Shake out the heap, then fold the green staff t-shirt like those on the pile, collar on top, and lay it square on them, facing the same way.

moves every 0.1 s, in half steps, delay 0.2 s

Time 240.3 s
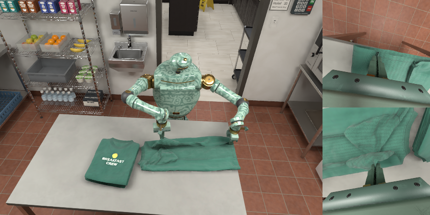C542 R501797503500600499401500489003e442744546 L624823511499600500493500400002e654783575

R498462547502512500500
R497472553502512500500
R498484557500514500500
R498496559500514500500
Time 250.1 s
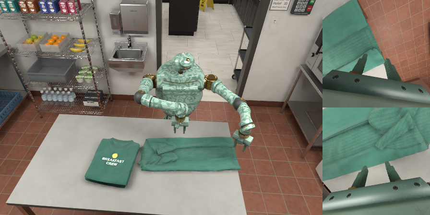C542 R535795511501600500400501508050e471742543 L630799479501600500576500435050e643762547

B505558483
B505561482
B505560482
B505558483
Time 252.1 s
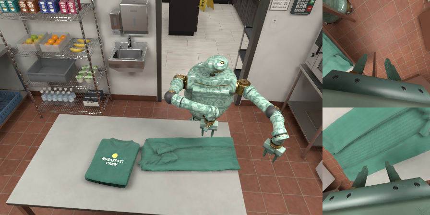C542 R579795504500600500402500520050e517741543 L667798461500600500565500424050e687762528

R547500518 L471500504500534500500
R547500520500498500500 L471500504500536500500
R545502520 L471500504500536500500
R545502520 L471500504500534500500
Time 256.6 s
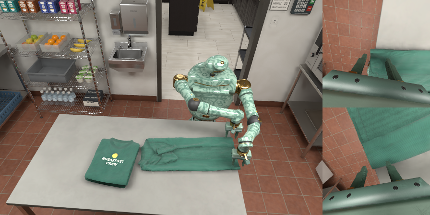C542 R626819522500600500401500514056e557756541 L624819463500600500401500514056e660781523

R500522502 L500522502
R500522502 L500522502498500500503
R500520502 L500518500
R502514500498500500503 L500512500
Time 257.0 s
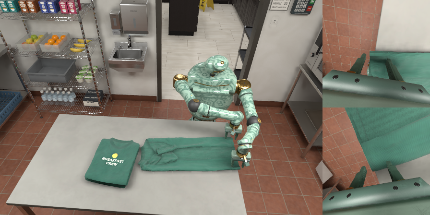C542 R627823522500600500401500514058e557759541 L624823463500600500401500514057e660784524

R500506500498500500503
R500500502500500500500
hold
hold
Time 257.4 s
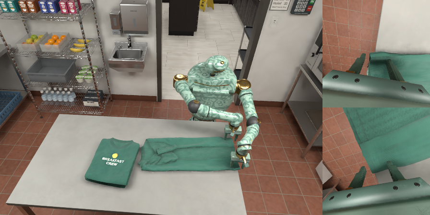C542 R627826522500600500401500514061e557761541 L624826463500600499401500514060e660785525

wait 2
R500500500500500500492 L500502500500500500493
hold
L500502502
hold
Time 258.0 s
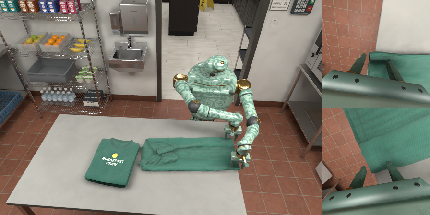C542 R627826522500600500401500514053e557761541 L624826463500600499401500514053e660785525

R500500502500500500494 L502502502500500498493
L500502502
hold
hold
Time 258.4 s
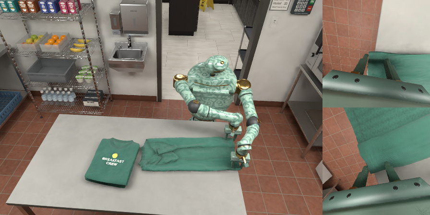C542 R627826523500600500401500514047e557761541 L624826463500600499401500514046e660785525

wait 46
R500500500500500500491 L500502500500500500492
hold
hold
L502502502
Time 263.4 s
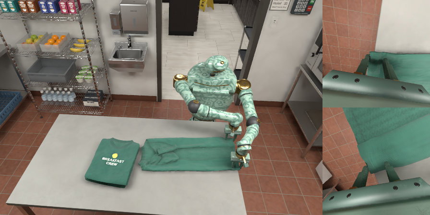C542 R627826522500600500401500514047e557761541 L624826463500600499401500514038e660785525

hold
hold
R500498502500500500494 L502502500500500498494
hold
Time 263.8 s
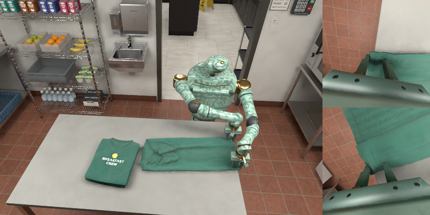C542 R627826522500600500401500514038e557761541 L624826463500600499401500514038e660785525

R498500500 L500502502
hold
R500500500
R500500502500500500493 L500502502500500500493
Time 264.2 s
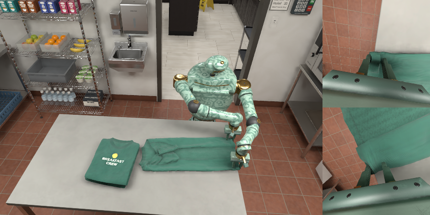C542 R626826522500600500401500514032e557761541 L624826463500600499401500514032e660785525

hold
hold
R500498500500500500493 L502502500502500500493
hold
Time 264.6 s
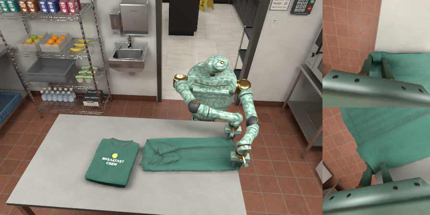C542 R626826523500600500401500514025e557761541 L624826463500600499401500514026e660785525

L500500502
hold
R500500502500500500494 L500502502498500498493
hold
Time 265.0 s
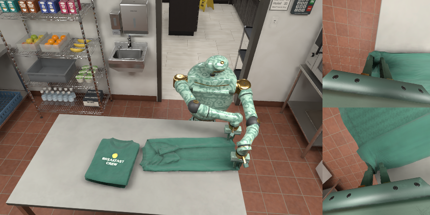C542 R626826522500600500401500514018e557761541 L624826463499600500401499514019e659785524

hold
R500500500
R500500500500500500495 L500500500500500500496
hold
